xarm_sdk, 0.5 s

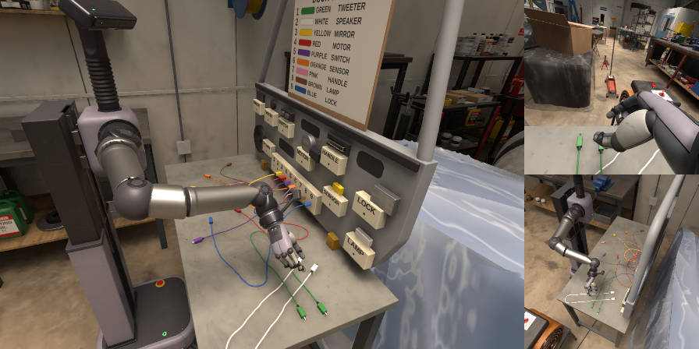R 466 -572 159, 56 -29 -78, -46 -89 0, 17, tips 13 19 105, 13 60 105, 5 37 62, -8 34 55. Base. Camera 177 -981 673, 34 81 -48, 93 -37 3
arm.set_servo_cartesian([466.4, -572.2, 159.4, -179.9, -39.0, -27.7])
arm.set_gripper_position(179)
arm.move_thumb(12.5, 18.9, 104.7)
arm.move_index(12.6, 60.0, 105.4)
arm.move_middle(5.5, 36.8, 62.1)
arm.move_ring(-8.3, 33.5, 55.4)
base.move(0.0, 0.0, 0.0)

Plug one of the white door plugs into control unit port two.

arm.set_servo_cartesian([480.8, -542.5, 138.0, -179.8, -38.9, -12.1])
arm.set_gripper_position(176)
arm.move_thumb(12.7, 18.9, 104.7)
arm.move_index(12.5, 59.7, 105.4)
arm.move_middle(5.4, 36.9, 62.3)
arm.move_ring(-8.3, 33.6, 54.9)
